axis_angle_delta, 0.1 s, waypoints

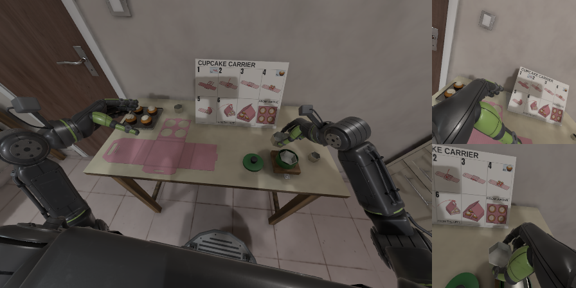R 506 -174 115, 11 46 -88, 97 -24 -1, 30, tips 15 16 124, 15 77 126, 6 45 63, -10 42 56, -22 42 51. L 388 315 245, 46 -76 -46, -88 -44 -16, 96, tips 15 12 123, 21 -106 124, 4 -106 125, -13 -107 122, -28 -104 102. Base. Head 10 51. Camera 96 13 532, 62 11 -78, 17 -99 0

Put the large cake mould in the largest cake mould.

right position: -1.9 -2.1 -0.4; rotation: -0.10 0.01 -1.00 4.8; gripper: 1.5; thumb: 0.1 1.5 -0.2; index: 0.1 -1.6 -0.3; middle: 0.0 0.0 0.0; ring: 0.0 0.0 0.0; little: 0.0 0.0 0.0
left position: 0.0 0.0 0.0; rotation: 0.58 -0.67 0.46 0.1
base: 0.0 0.0 0.0
